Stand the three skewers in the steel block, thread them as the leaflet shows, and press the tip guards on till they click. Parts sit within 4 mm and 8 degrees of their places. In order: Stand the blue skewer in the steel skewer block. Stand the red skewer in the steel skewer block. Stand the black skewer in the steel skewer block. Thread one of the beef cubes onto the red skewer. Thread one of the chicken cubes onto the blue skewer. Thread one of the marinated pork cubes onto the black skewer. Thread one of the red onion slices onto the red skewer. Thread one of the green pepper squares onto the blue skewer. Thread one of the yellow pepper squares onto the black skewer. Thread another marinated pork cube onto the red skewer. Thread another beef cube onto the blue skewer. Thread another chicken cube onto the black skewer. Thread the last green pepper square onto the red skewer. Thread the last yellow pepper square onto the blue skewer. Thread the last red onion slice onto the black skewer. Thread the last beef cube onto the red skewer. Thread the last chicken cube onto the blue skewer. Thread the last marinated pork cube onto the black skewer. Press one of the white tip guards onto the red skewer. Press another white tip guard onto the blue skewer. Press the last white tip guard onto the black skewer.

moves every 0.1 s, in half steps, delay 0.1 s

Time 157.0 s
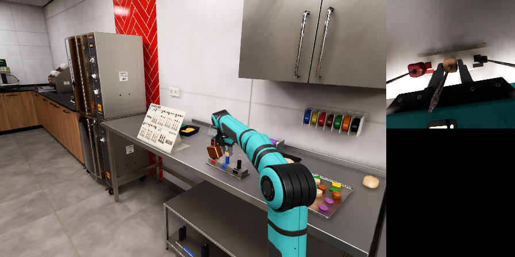C518 R550627524524594525572500431047

hold
R498494496
R490488490
R482480478
R476470453
R479464427500498500500
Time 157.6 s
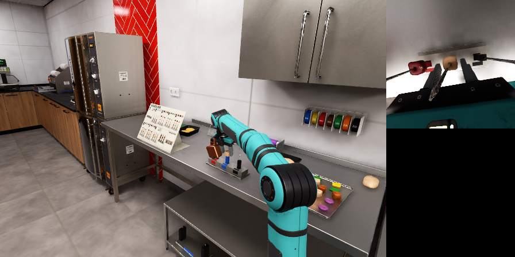C518 R548626522524594524572500431047

R506474403502496501500
R544488387502494501500
R588506381500492500500
R619514380500490500500
R637516382500490500500
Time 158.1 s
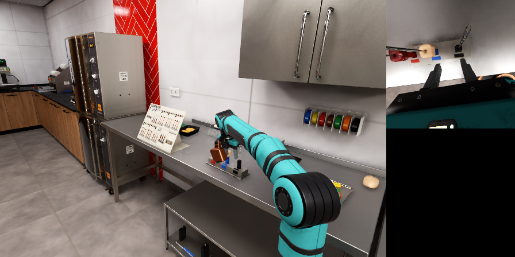C518 R557624503523594526575500434047

R647516386500492500500
R653516390500492500500
R656518396499492499500
R660518400499492499500
R663520404499494499500
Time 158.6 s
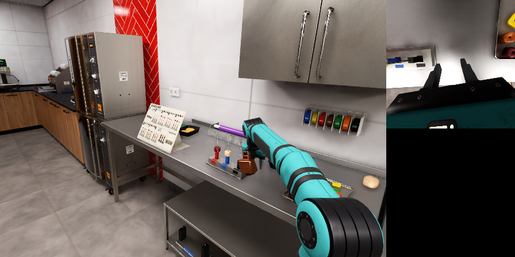C518 R585628484521594527579501439047

R664522409499494499500
R661526415499494499500
R646530426500494497500
R623532440
R586536457
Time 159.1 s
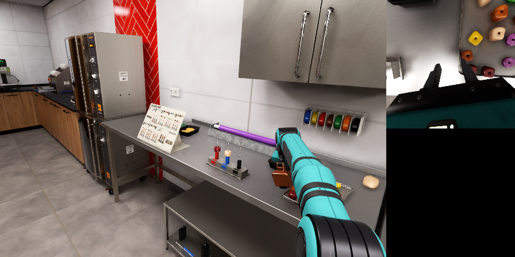C518 R613633469519594528582501442047

R552538473
R526530487499500499500
hold
R503506497
R499500499500500500500
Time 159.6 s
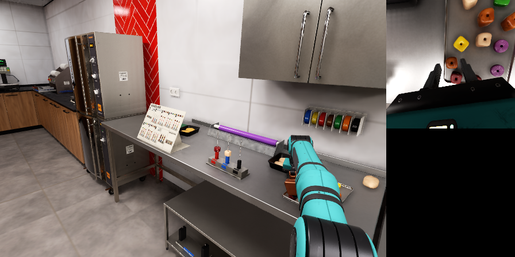C518 R620638466520594528582500443047

R499498499
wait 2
R499506499500504500500
R499516499500508500500
R499532499500512500500
R500544497500512500500
